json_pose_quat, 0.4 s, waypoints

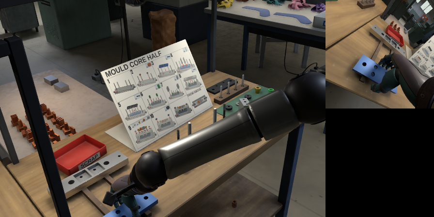R 350 657 22, 0 0 -100, 98 20 0, 68, tips 15 5 125, 21 88 125, 4 89 125, -12 89 121, -28 91 109. Base. Camera -263 855 702, 76 -41 -50, -50 -87 -6
{"arm": {"position": [0.350, 0.657, 0.022], "rotation": [0.000, 0.634, 0.774, 0.001], "gripper": 0.068, "thumb": [0.015, 0.005, 0.125], "index": [0.021, 0.088, 0.125], "middle": [0.004, 0.089, 0.125], "ring": [-0.012, 0.089, 0.121], "little": [-0.028, 0.091, 0.109]}, "base": [0.000, 0.000, 0.000]}

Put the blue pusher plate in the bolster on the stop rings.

{"arm": {"gripper": 0.058, "thumb": [0.015, 0.009, 0.125], "index": [0.021, 0.080, 0.125], "middle": [0.004, 0.082, 0.126], "ring": [-0.012, 0.082, 0.121], "little": [-0.028, 0.085, 0.109]}}
